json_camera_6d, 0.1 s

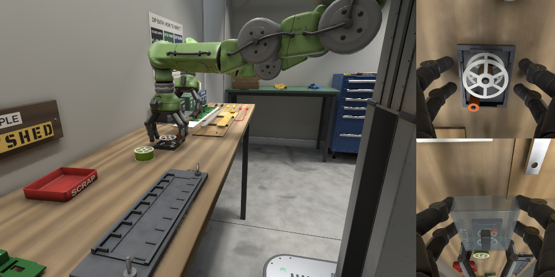R -91 -96 928, -8 100 -3, 96 7 -25, 67, tips 18 -42 146, 18 41 146, -18 41 146, -18 -42 146. L -134 -2 788, 1 95 30, -96 -7 25, 77, tips 18 47 146, 18 -46 147, -18 -46 147, -18 46 147. Base. Camera 267, -1 -95 -31
{"right": {"position": [-0.091, -0.096, 0.928], "rotation": [0.249, 0.052, 0.967, 0.965, 0.072, -0.253], "gripper": 0.067, "thumb": [0.018, -0.042, 0.146], "index": [0.018, 0.041, 0.146], "middle": [-0.018, 0.041, 0.146], "ring": [-0.018, -0.042, 0.146]}, "left": {"position": [-0.134, -0.002, 0.788], "rotation": [-0.264, 0.295, -0.918, -0.964, -0.074, 0.253], "gripper": 0.077, "thumb": [0.018, 0.047, 0.146], "index": [0.018, -0.046, 0.147], "middle": [-0.018, -0.046, 0.147], "ring": [-0.018, 0.046, 0.147]}, "base": [0.000, 0.000, 0.000]}

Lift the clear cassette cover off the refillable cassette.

{"right": {"position": [-0.092, -0.096, 0.928], "rotation": [0.250, 0.049, 0.967, 0.965, 0.071, -0.253], "gripper": 0.052, "thumb": [0.018, -0.002, 0.134], "index": [0.018, -0.015, 0.123], "middle": [-0.018, -0.015, 0.123], "ring": [-0.018, 0.016, 0.121]}, "left": {"position": [-0.133, -0.006, 0.790], "rotation": [-0.264, 0.295, -0.918, -0.964, -0.073, 0.254], "gripper": 0.078, "thumb": [0.018, 0.047, 0.146], "index": [0.018, -0.046, 0.147], "middle": [-0.018, -0.046, 0.147], "ring": [-0.018, 0.046, 0.147]}, "base": [0.000, 0.000, 0.000]}
